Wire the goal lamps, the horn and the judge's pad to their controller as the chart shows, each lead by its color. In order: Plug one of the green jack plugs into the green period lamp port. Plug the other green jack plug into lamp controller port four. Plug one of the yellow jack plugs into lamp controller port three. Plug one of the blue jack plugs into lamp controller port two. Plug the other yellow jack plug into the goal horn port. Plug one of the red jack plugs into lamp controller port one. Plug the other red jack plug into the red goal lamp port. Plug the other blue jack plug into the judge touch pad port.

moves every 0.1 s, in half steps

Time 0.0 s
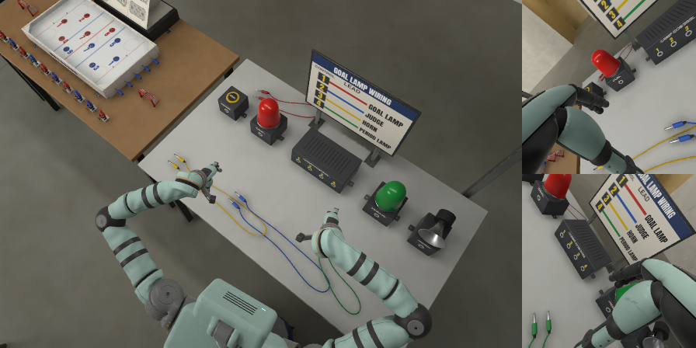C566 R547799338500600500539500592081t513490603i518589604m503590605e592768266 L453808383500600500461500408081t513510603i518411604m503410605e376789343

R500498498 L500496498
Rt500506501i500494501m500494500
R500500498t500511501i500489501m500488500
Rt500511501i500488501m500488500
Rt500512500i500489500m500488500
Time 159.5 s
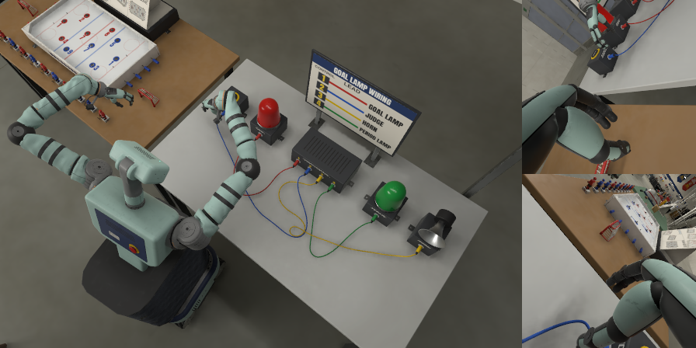C566 R441853481502600504420499560070t513498605i518580605m503580605e482822400 L348847492509599505403510480028t513481605i518440605m503440606e272806433

R444464427
R449472432
R455478443
R465484455
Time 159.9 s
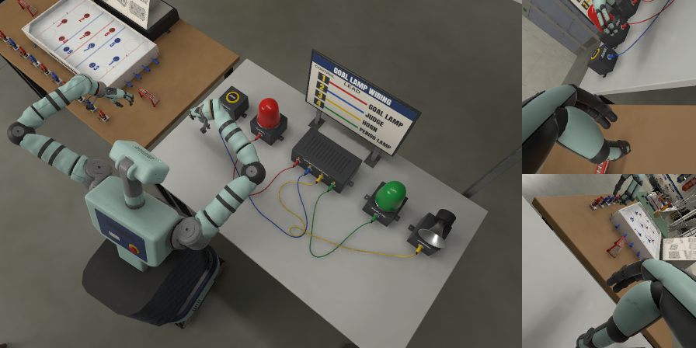C566 R430848468502600504420499560070t513498605i518580605m503580605e487817394 L348847492509599505403510480028t513481605i518440605m503440606e272806433

R477488468
R489492482
hold
hold
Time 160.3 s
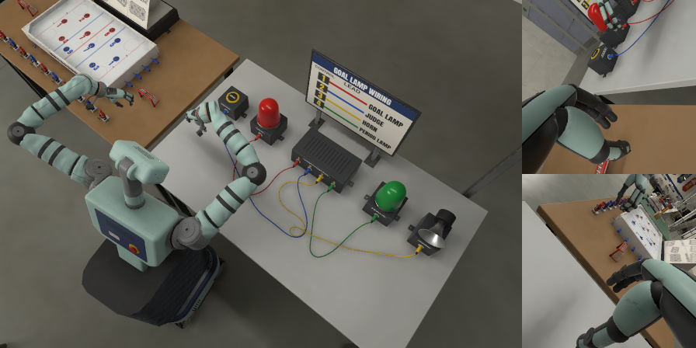C566 R427847465502600504420499560070t513498605i518580605m503580605e488816392 L348847493509599505403510480028t513481605i518440605m503440606e272806433

hold
hold
hold
R500496498
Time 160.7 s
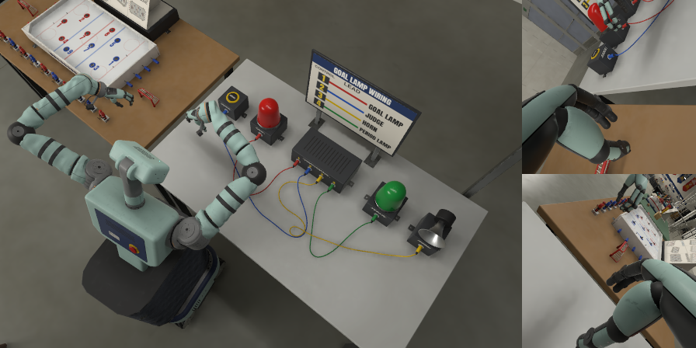C566 R427847465501600503420499560070t513498605i518580605m503580605e488816393 L348847492509599505403510480028t513481605i518440605m503440606e272806433

hold
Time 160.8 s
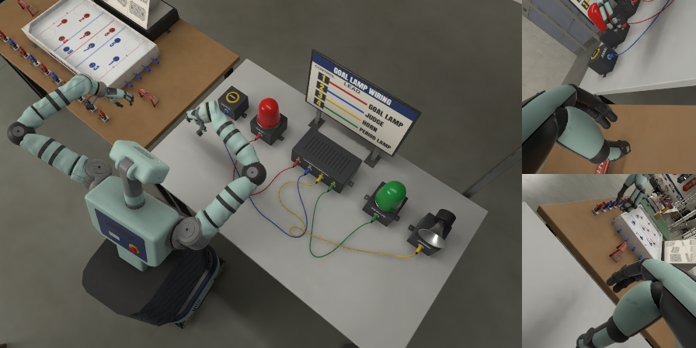C566 R427847465501600503420499560070t513498605i518580605m503580605e488816393 L348847492509599505403510480028t513481605i518440605m503440606e272806433

hold
hold
hold
hold
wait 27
done
